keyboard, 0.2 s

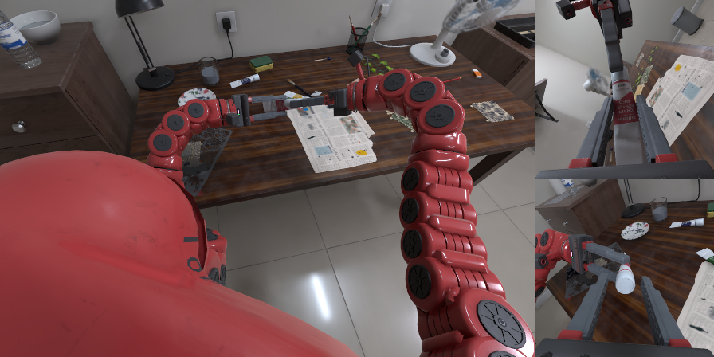R 87 404 528, -80 44 42, 59 41 70, 45. L 40 426 545, 96 7 26, 8 85 -52, 31. Camera 613, 0 82 57, 100 0 0

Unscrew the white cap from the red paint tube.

R> x6 L> x7
